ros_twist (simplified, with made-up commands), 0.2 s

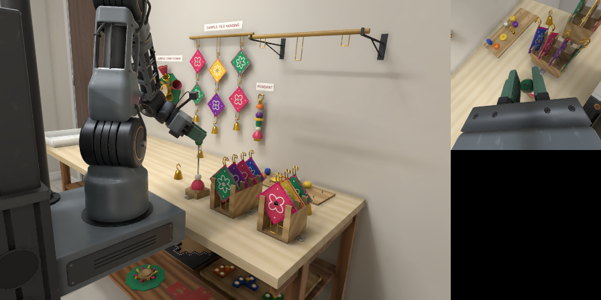R 395 93 209, 63 -55 -55, -68 -74 -3, 24. Base. Camera -228 -604 410, 71 66 -25, 69 -72 5

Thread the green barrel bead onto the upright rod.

twist: {linear: {x: 0.000, y: 0.000, z: -0.091}, angular: {x: 0.00, y: 0.00, z: 0.00}}
gripper: {position: 0.000}
cmd_vel: {linear: {x: 0.000, y: 0.000}, angular: {z: 0.00}}
